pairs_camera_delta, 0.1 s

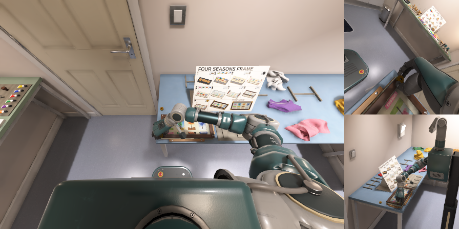R -62 125 680, 0 46 89, -94 30 -15, 16, tips 16 32 123, 23 62 124, 6 64 124, -9 40 58, -21 40 53. Base. Head 0 62. Camera 1493, 0 -47 -88

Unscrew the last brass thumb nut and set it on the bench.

position x=+0 y=+1 z=+1 rotation rx=-0.4 ry=-12.5 rz=-23.4 grip=-15 thumb thumb_x=+0 thumb_y=+21 thumb_z=-8 index index_x=-1 index_y=-8 index_z=-3 middle middle_x=+0 middle_y=-12 middle_z=-4 ring ring_x=-1 ring_y=+1 ring_z=-1 little little_x=+0 little_y=+0 little_z=-1 | base forward=+0 left=+0 turn_left=+0.0
